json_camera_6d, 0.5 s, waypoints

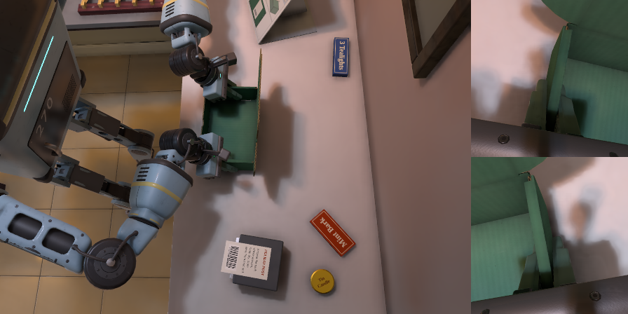R -8 25 1024, 61 28 74, -6 95 -31, 9. L 5 -188 1078, 61 27 74, -6 95 -30, 8. Base. Camera 1005, -9 -30 -95
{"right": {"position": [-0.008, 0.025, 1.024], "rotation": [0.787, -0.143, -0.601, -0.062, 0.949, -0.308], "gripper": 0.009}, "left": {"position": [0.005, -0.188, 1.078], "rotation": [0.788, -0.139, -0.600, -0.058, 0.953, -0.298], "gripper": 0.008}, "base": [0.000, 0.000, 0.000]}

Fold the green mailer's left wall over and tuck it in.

{"right": {"position": [-0.007, 0.027, 1.030], "rotation": [0.788, -0.145, -0.598, -0.061, 0.949, -0.310], "gripper": 0.006}, "left": {"position": [0.009, -0.183, 1.105], "rotation": [0.788, -0.147, -0.598, -0.049, 0.953, -0.300], "gripper": 0.008}, "base": [0.000, 0.000, 0.000]}
